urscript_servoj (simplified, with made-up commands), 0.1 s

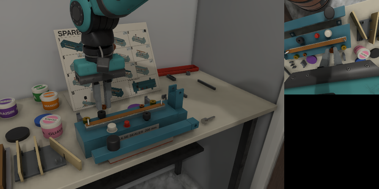R joints -30 0 117 0 63 17, 542 274 101, 0 -1 -100, -23 97 -1, 13. Camera 33 313 379, 86 -24 -45, -27 -96 0
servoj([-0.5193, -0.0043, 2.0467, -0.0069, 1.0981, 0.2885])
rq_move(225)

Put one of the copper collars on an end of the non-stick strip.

servoj([-0.5982, -0.0047, 2.0512, -0.0011, 1.0954, 0.3643])
rq_move(255)
